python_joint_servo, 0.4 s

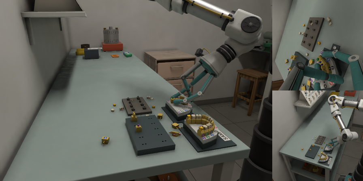R joints 91 9 -126 140 -148 106 147, 385 -66 51, 75 -7 -66, -65 14 -75, 49, tips 0 53 154, 17 9 200, -18 9 199. Torso joints 402. Base. Camera 606 518 311, -15 -92 -36, -99 16 -1
arm.servo_j([1.596, 0.164, -2.198, 2.439, -2.582, 1.858, 2.570])
arm.gripper.move(0.049)
arm.move_thumb(0.000, 0.053, 0.154)
arm.move_index(0.017, 0.009, 0.200)
arm.move_middle(-0.018, 0.009, 0.199)
torso.move(0.402)
base.move(0.000, 0.000, 0.000)

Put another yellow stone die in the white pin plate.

arm.servo_j([1.610, 0.168, -2.179, 2.452, -2.562, 1.864, 2.565])
arm.move_thumb(0.000, 0.054, 0.154)
arm.move_index(0.017, 0.010, 0.200)
arm.move_middle(-0.018, 0.010, 0.199)
